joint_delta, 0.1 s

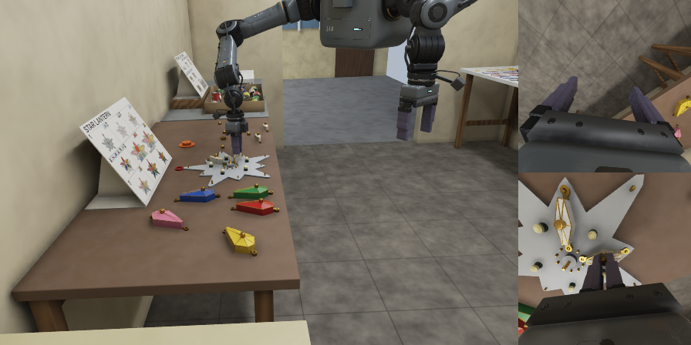R joints 70 38 -105 91 -63 -16 17, 440 -213 47, 0 0 -100, -82 -57 0, 12. L joints -4 108 -17 128 -62 1 37, 300 450 244, 0 0 -100, 100 0 0, 94. Torso joints 666. Base. Camera 1183 987 545, -53 -75 -39, -81 59 -4

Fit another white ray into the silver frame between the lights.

R498499499498502500499517 L501501499500500501500500 B500500500
